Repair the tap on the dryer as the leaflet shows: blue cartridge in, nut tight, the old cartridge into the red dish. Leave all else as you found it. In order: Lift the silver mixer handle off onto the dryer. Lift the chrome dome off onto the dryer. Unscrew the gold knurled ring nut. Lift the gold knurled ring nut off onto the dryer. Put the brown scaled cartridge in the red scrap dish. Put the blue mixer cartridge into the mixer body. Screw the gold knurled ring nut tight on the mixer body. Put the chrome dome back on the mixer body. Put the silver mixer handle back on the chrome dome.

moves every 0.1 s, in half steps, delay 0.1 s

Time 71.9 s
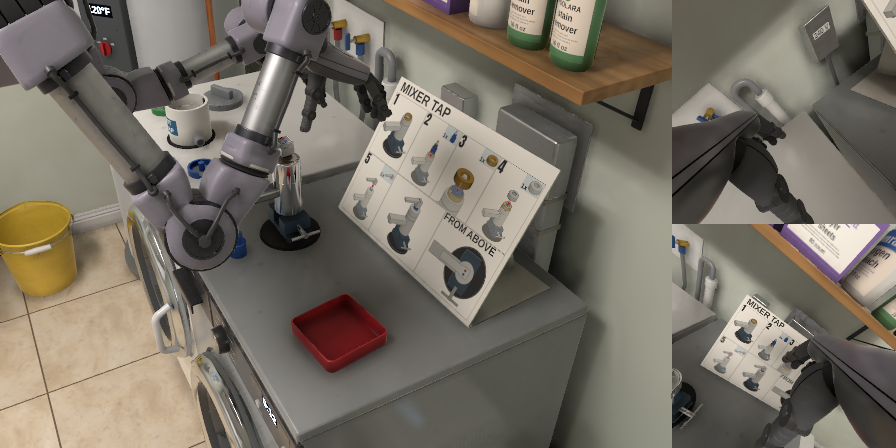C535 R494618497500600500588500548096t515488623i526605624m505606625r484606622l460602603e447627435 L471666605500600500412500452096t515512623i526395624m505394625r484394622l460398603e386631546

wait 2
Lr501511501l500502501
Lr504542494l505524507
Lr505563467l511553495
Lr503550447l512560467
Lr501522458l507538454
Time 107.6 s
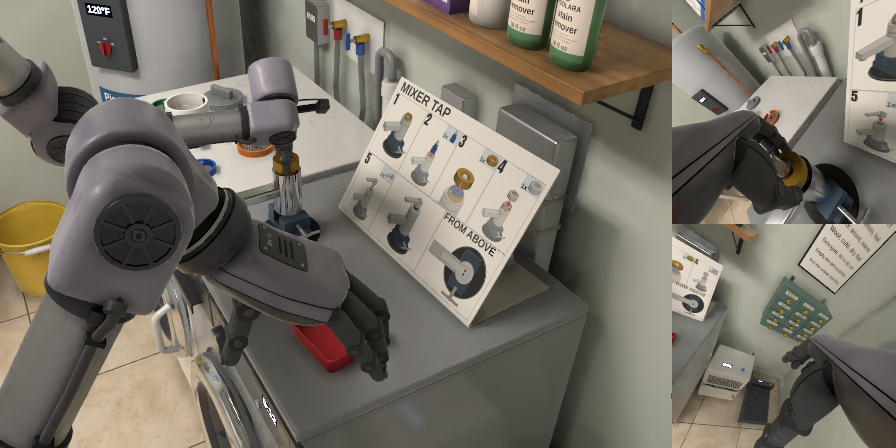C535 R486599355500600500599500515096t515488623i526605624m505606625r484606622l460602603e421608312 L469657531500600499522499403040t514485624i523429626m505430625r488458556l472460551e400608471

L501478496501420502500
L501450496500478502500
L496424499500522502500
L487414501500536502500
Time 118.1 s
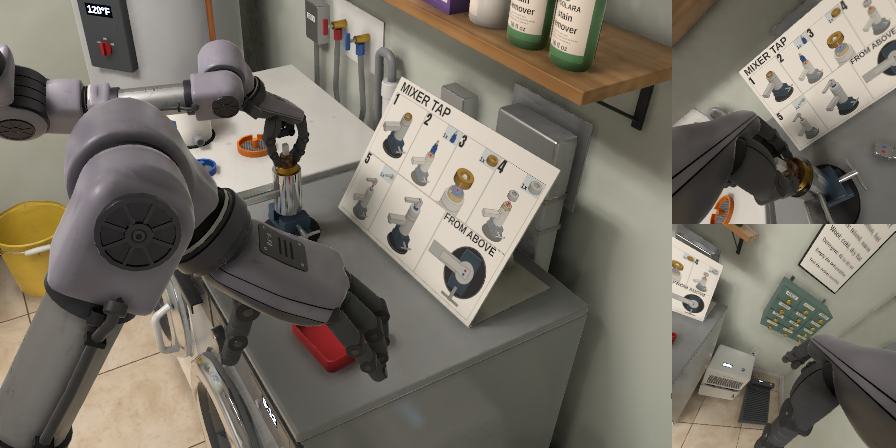C535 R486599355500600500599500515096t515488623i526605624m505606625r484606622l460602603e421608312 L470656531500600500417500444021t515473625i522438626m505437626r489460566l473462559e373607487

Lt501484496i500506498m500506497r500500497l500500498
Lt502476493i499508497m500509496
Li499510497m500510496r500500497l500500497
L500500500t502477493i499512496m500512495r500500497
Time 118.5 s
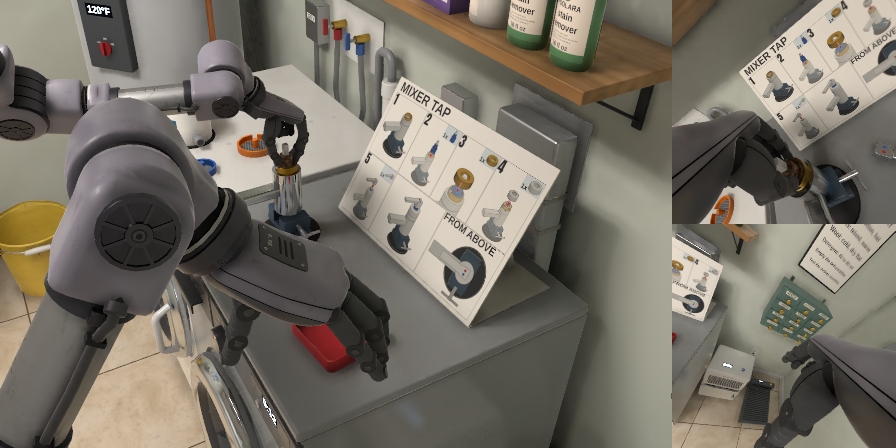C535 R486599355500600500599500515096t515488623i526605624m505606625r484606622l460602603e421608312 L470656531500600500417500444019t515472624i522439625m505437625r489460564l473462558e373607487

L500482500l500500498
L500456500r500500497l500500498
L504430493500504500500r500500497l500500498
L509416482500508500500
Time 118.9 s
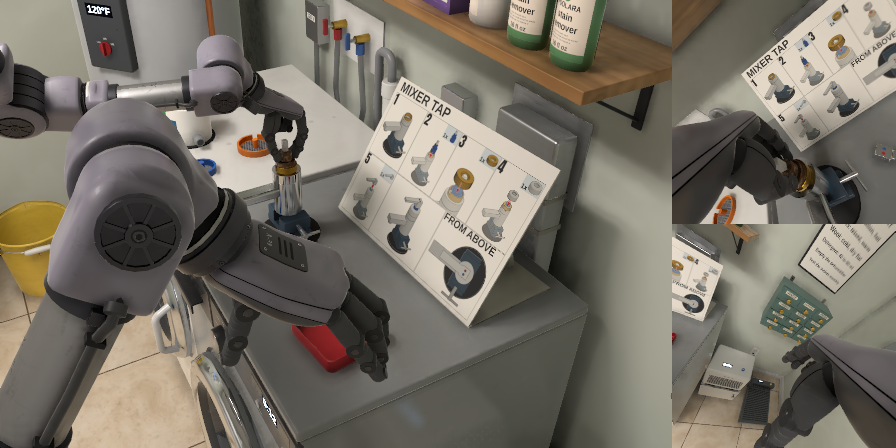C535 R486599355500600500599500515096t515488623i526605624m505606625r484606622l460602603e421608312 L469650530500600500417500444019t514472624i522439626m505436626r489460560l473462555e372605490

L516426453500512502500t503479493i499513496m500511496r500499497l500499498
L526448422500514502500
L534482397500518500500
L536508390500520500500i499513495m500509496r500499499l500499498
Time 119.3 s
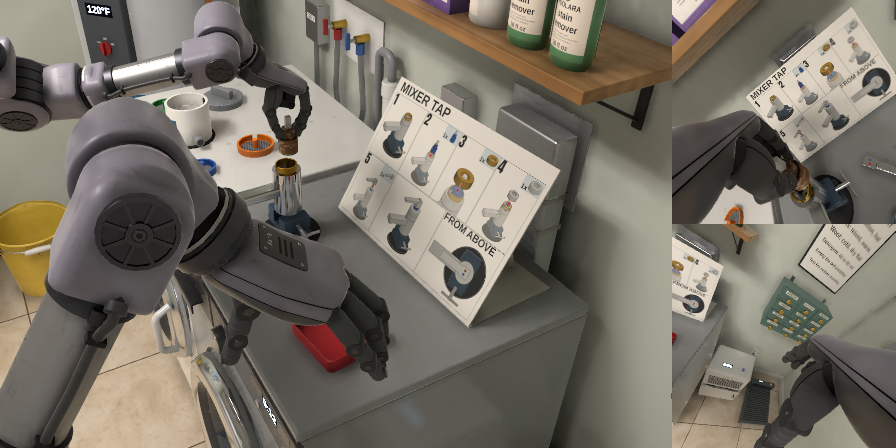C535 R487599355500600500599500515096t515488623i526605624m505606625r484606622l460602603e421608312 L473637519500600501412500452016t514470624i522439626m505439625r488459557l473461553e376608485

L537524388500522500500
L538534390498524500500
L538544392498526500500
L535552395500526500500
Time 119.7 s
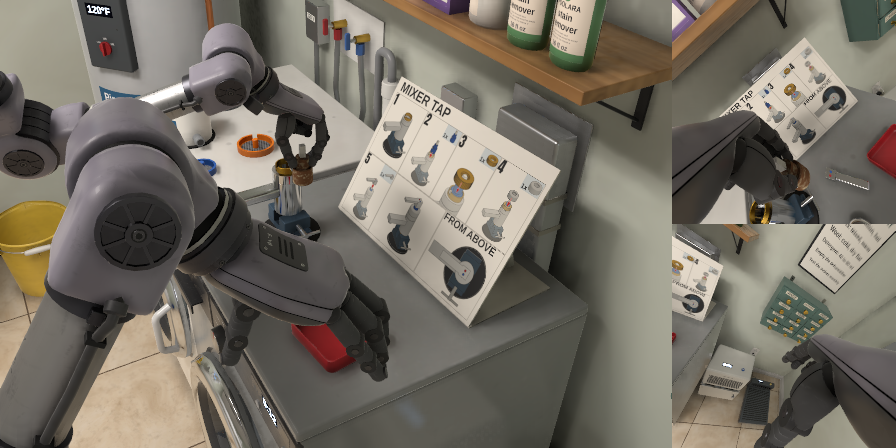C535 R486599355500600500599500515096t515488623i526605624m505606625r484606622l460602603e421608312 L480641499500600501407500464016t514470624i522440626m505439625r488458556l472460551e382614469

L532556399500524500500
L531560401500524500500t504478492r500499500l500499500
L533564403500524500500
L530572406500522500500
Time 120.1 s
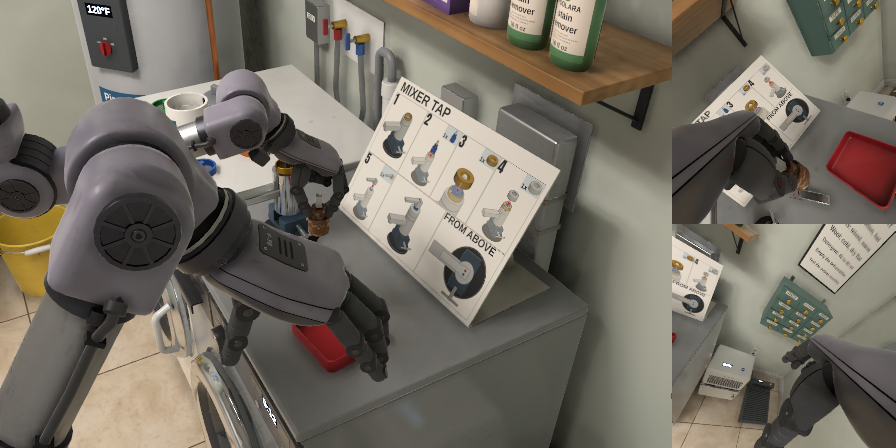C535 R486599355500600500599500515096t515488623i526605624m505606625r484606622l460602603e421608312 L488654475500600501401500484016t514470624i522440626m505439625r488457556l472460551e389617445

L528576414498520500500
L524580423498518500500
L519578443500516498500
L511572464500512498500
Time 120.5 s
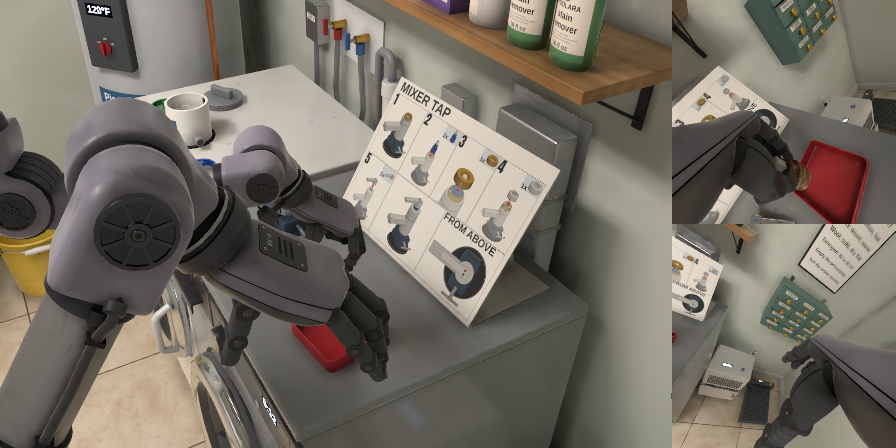C535 R486599355500600500599500515096t515488623i526605624m505606625r484606622l460602603e421608312 L493670458500600500400500498016t515470624i522439626m505439625r488457556l472460551e393615436

L504548484
L501522494
hold
hold
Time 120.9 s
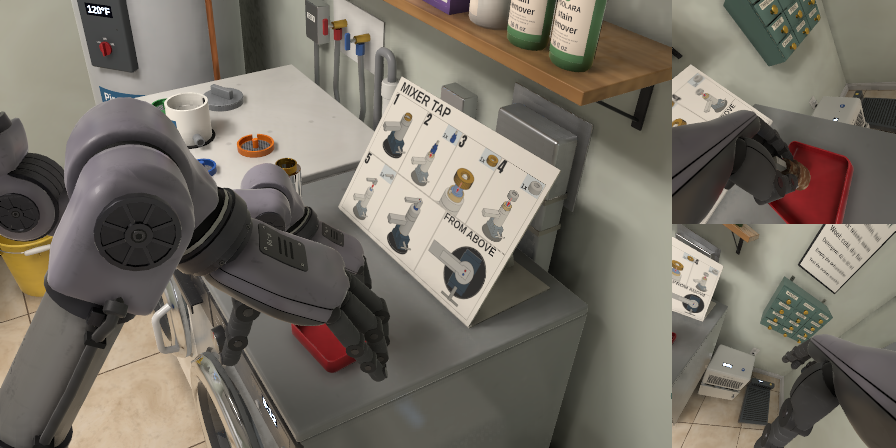C535 R486599355500600500599500515096t515488623i526605624m505606625r484606622l460602603e421608312 L494678455500600500400500502016t515470624i522439626m505439625r488457556l472460551e394615436

hold
hold
L499522504
L499546506t502484495i499510496m500506497
L499550506t501494499i500503499m500502499
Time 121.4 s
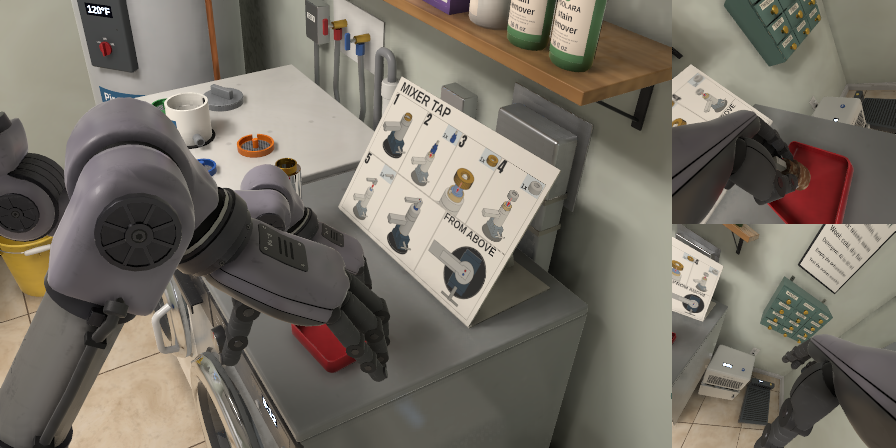C535 R486599355500600500599500515096t515488623i526605624m505606625r484606622l460602603e421608312 L494680455501600500400501502016t515470624i522439626m505439625r488457556l472460551e394615436

L500538502t500501500i500499500m500499500
L500520500
Li500499500m500499500
Lt500500499i500499500
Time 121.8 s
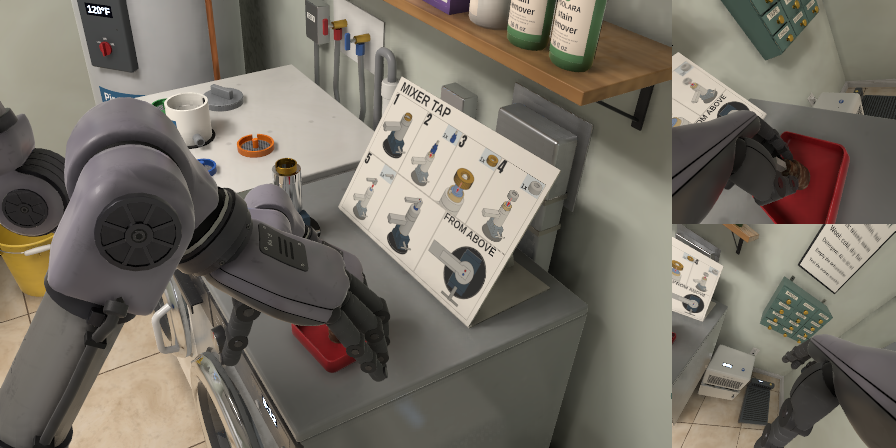C535 R486599355500600500599500515096t515488623i526605624m505606625r484606622l460602603e421608312 L494688456501600500400501502020t515473624i522438626m505438625r488457556l472460551e396614438

Lt500502500i500497500m500496500
Lt500506500i501491500m500491501r500501503l500501502
Lt500508500i501491499m500488500r500501505l501502505
Lt500505500i501494500m500488501r500501505l501502506
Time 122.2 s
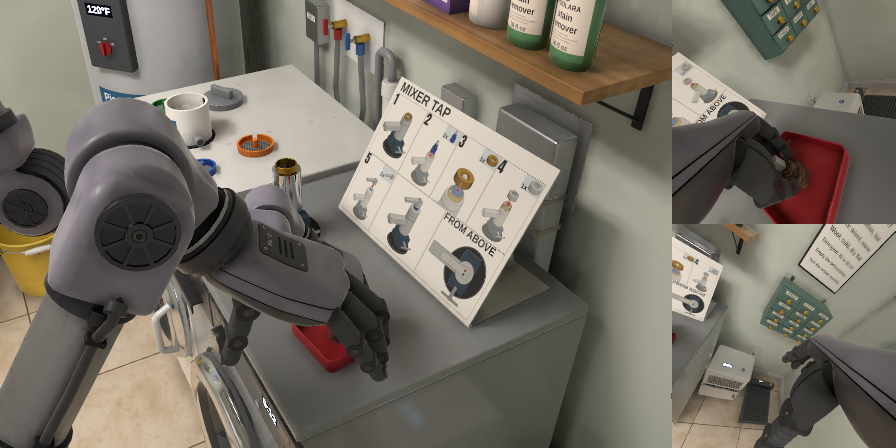C535 R486599355500600500599500515096t515488623i526605624m505606625r484606622l460602603e421608312 L494688456501600500400501502028t515476624i522432626m505433625r488458558l472460552e396614438

Lt500501500m500496500r500501505l500502505
L500494500t500498500m500501500r500501504l500501503
L500470500m500503500r500502504l500500502
L498446501
